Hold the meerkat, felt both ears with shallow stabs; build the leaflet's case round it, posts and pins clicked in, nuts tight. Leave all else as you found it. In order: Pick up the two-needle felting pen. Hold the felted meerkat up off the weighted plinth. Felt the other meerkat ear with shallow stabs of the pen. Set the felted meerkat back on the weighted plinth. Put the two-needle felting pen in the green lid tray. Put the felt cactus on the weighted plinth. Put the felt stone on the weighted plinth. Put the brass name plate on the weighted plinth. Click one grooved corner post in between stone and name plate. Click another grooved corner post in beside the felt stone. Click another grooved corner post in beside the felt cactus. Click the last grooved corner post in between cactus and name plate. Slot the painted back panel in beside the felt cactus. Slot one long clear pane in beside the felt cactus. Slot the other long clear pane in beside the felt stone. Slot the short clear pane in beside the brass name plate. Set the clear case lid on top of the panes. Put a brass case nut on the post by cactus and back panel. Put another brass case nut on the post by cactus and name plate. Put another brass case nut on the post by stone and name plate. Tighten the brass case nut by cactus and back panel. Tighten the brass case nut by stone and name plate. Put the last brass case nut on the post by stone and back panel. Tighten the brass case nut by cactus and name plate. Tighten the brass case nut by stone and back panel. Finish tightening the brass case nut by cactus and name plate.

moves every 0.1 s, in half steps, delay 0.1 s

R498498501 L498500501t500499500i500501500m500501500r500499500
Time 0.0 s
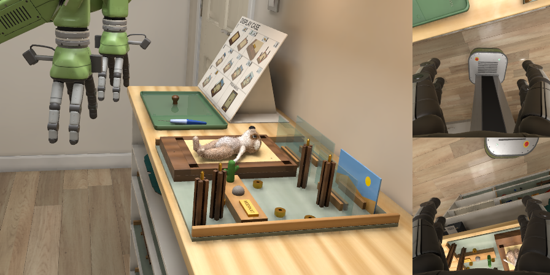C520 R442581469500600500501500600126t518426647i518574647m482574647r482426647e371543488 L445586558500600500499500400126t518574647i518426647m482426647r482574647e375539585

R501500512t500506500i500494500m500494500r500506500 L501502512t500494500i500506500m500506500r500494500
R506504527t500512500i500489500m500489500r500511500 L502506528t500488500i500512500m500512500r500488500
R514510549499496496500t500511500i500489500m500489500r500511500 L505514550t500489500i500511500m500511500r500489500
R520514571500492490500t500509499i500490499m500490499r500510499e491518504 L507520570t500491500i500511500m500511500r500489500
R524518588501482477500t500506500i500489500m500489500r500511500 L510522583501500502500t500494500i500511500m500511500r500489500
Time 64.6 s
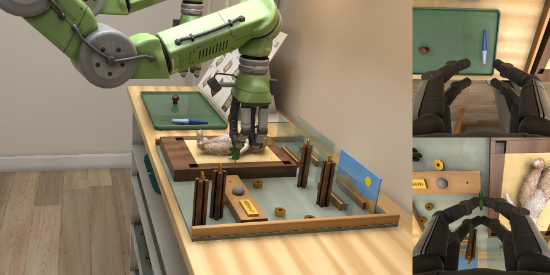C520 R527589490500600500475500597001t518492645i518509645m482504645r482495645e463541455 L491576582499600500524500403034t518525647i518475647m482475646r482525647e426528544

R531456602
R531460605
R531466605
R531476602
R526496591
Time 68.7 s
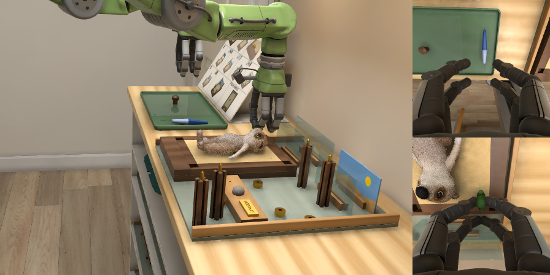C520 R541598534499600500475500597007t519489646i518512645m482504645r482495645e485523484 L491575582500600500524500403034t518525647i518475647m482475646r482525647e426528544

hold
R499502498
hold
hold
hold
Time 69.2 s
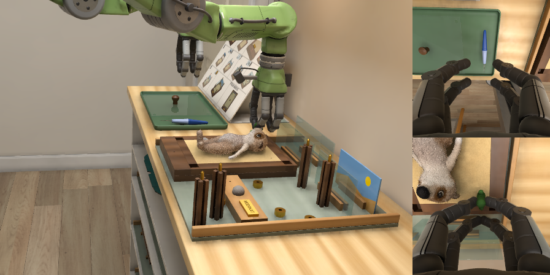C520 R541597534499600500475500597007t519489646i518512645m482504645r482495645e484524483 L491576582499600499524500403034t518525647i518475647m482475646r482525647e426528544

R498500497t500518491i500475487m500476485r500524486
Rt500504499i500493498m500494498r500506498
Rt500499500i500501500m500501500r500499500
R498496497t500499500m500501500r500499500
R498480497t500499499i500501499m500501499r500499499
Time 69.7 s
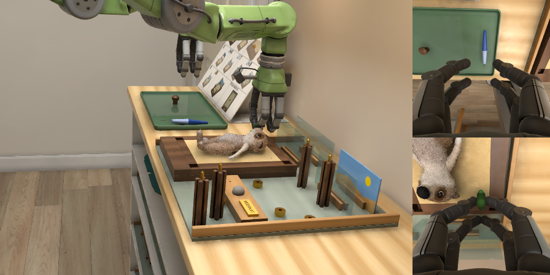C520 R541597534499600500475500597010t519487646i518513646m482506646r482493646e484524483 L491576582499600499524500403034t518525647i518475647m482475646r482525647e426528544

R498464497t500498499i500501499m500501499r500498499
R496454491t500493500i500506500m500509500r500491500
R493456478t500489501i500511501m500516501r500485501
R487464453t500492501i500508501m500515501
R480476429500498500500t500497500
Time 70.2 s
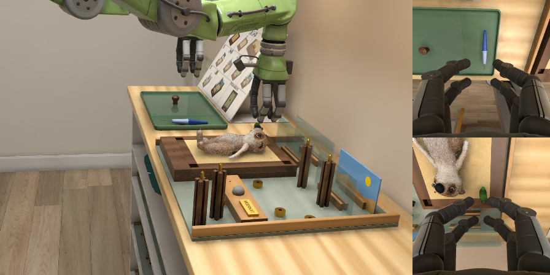C520 R540587531500600500475500597028t519478646i518521646m482517646r482482646e481528479 L491576582499600499524500403034t518525647i518475647m482475646r482525647e426528544

R475488403501484497500r500496500
R471494387501468494500
R469500381503450491500
R468504379507438488500
R468508379507434488500
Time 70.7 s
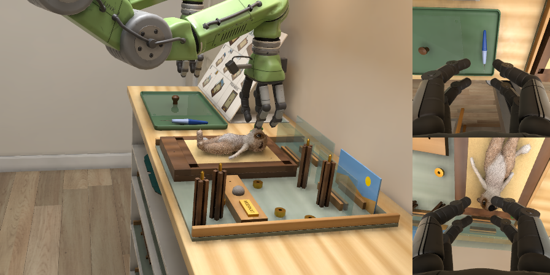C520 R534585507505600503454499589031t519477646i518523646m482524647r482476647e469539462 L491576582499600499524499403034t518525647i518475647m482475646r482525647e426528544

R469508381507436488500
R471510384506446491500
R472514391505462497500
R477516409502480499500
R481516430
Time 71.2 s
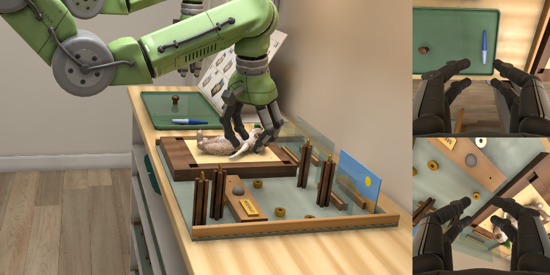C520 R527587475509598515416500554031t519477646i518523646m482524647r482476647e450546444 L491576582499600499524500403034t518525647i518475647m482475646r482525647e426528544

R489520459
R495522482
R497516495
R497506499500500500500
hold
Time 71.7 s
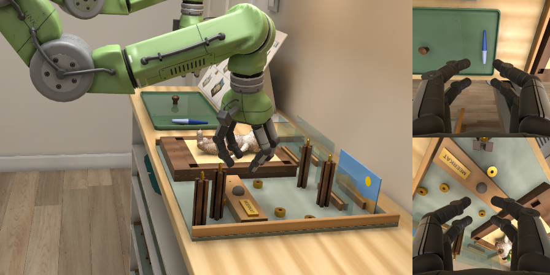C520 R524592465509598515414500552031t519477646i518523646m482524647r482476647e445547441 L491576582499600499524500403034t518525647i518475647m482475646r482525647e426528544

R499498498
hold
hold
hold
R498500501
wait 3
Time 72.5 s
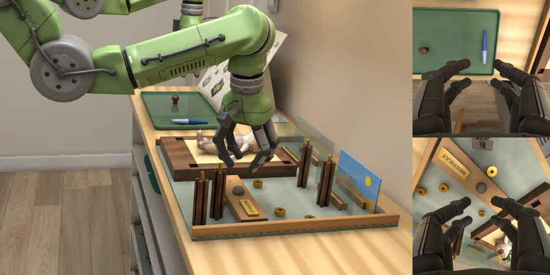C520 R524592465509598515414500552031t519477646i518523646m482524647r482476647e445547441 L491576582499600500524500403034t518525647i518475647m482475646r482525647e426528544

R498514501
R498530501
R498538501
R498542501
R498536501499500498500
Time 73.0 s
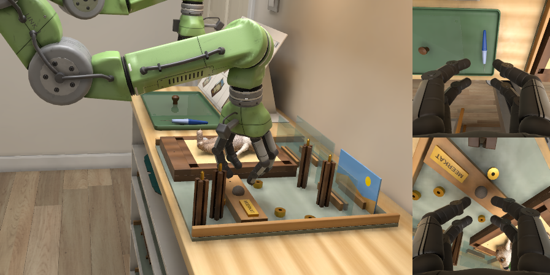C520 R524600466509598515414500552031t519477646i518523646m482524647r482476647e444549441 L491576582499600500524500403034t518525647i518475647m482475646r482525647e426528544

R498526501
R497512499
R497504499
hold
hold
Rt500504500i500496500m500495500r500505500
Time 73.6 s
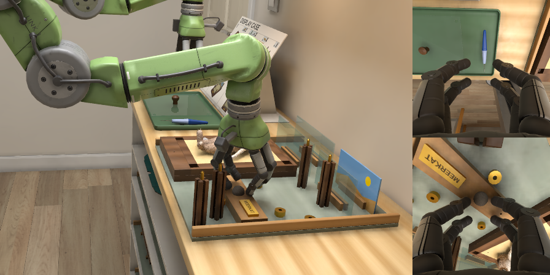C520 R524604466509598515414500551031t519477646i518523646m482524647r482476647e443550441 L491576582499600500524500403034t518525647i518475647m482475646r482525647e426528544

hold
Rt500504500m500495500r500505500
Rt500504500i500496500m500495500r500505500
Ri500496500m500495500r500505500
Rt500504500i500496500m500495500r500505500
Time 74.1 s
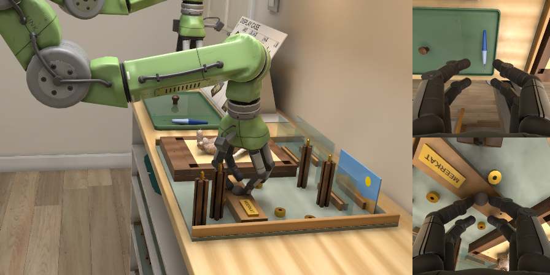C520 R524604466509598515414500552021t519482646i518519646m482517647r482482647e443550441 L491576582499600499524500403034t518525647i518475647m482475646r482525647e426528544

Rt500504500i500496500m500495500r500505500
Rt500499500i500501500m500495500r500505500
Ri500501500m500495500r500505500
Rm500495500r500505500
Rm500495500r500505500
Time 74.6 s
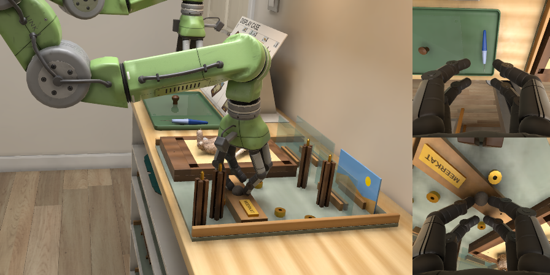C520 R524604466509598515414500552020t519482646i518518646m482509647r482490647e443550441 L491576582499600500524500403034t518525647i518475647m482475646r482525647e426528544

Rm500495500r500505500
Rt500506498i500492497m500492496r500508496
Rt500515494i500480492m500480489r500519489
Rt500513495i500481493m500482490r500518490
hold
R499490498
R499476498t500512495i500483493m500482490r500518490
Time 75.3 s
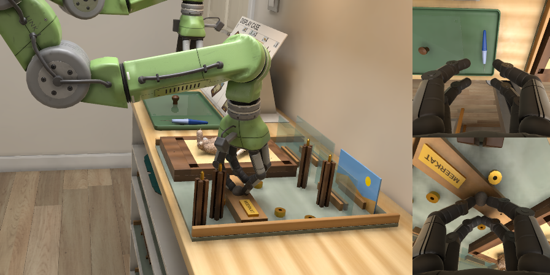C520 R524604466509598515414500552014t519485645i518515645m482505646r482495646e443550441 L491576582499600500524500403034t518525647i518475647m482475646r482525647e426528544

R501472504500504500500t500513495i500483493m500481490r500519490
R506480515500514500500i500482492m500480489r500520489
R512486525500528500500t500514495i500481492m500479489
R518490534500544500500t500514494i500480491m500478488r500521488
R522490539500558500500t500515494i500479491r500523488
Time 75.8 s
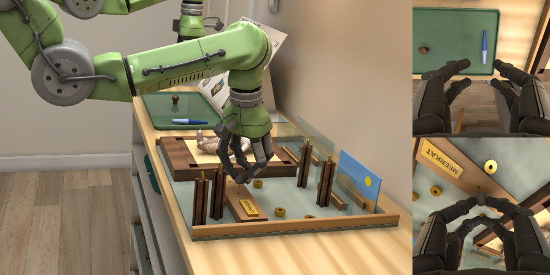C520 R526599469511598513421501561012t519486646i518514645m482505646r482495646e445549442 L491576582499600500524500403034t518525647i518475647m482475646r482525647e426528544

R521490541502568499500t500516492i500477489m500475485r500525486
R521490541502572499500t500519491i500473487m500472483r500528483
R522490539502574499500t500521489i500470483m500469479r500531479
R520490537500574500500t500523487i500467481m500466476r500534476
R518492536501574502500t500525486i500466479m500465474r500536474
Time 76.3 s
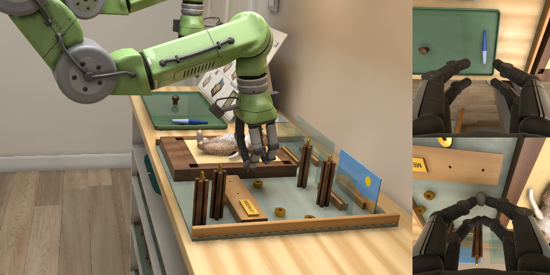C520 R533597480517598504472500596010t519487646i518513645m482505646r482495646e452549447 L491576582499600500524500403034t518525647i518475647m482475646r482525647e426528544

R518492536502574499500
R519492535502574499500t500524487r500535475
R520492537502574499500
R522492539500572500500
R523492540500570500500
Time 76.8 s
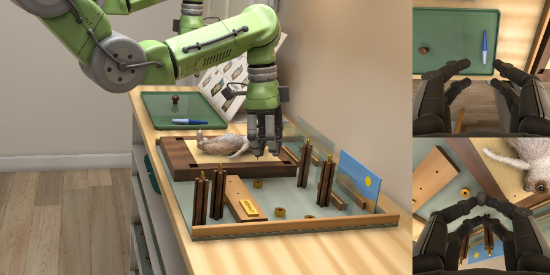C520 R538595490516598492542500591009t519488645i518513645m482505645r482495645e463546456 L491576582499600500524500403034t518525647i518475647m482475646r482525647e426528544

R523492540502568499500
R520496537502558499500
R518502534502544499500
R513512523502528499500
R505522507502512499500
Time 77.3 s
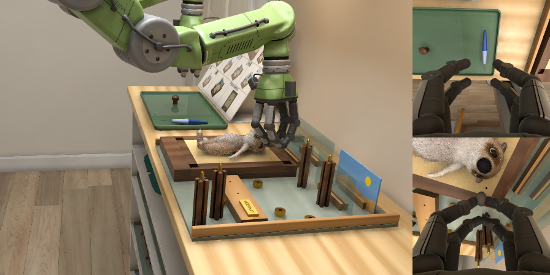C520 R545594501509598485584500554009t519488645i518513645m482505645r482495645e475538467 L491576582499600500524500403034t518525647i518475647m482475646r482525647e426528544

R499522498
R498510497502500499500
hold
hold
hold
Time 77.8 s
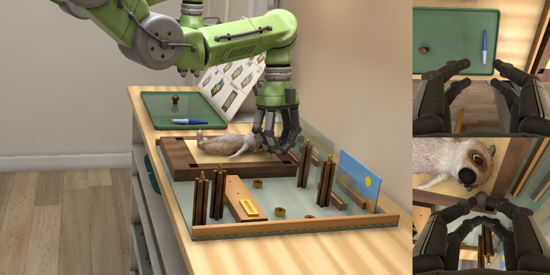C520 R545599502509598485587500549010t519488645i518514645m482505645r482495645e476538468 L491576582499600499524500403034t518525647i518475647m482475646r482525647e426528544

hold
R498498497
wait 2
R498502497
R498506497
R499510498
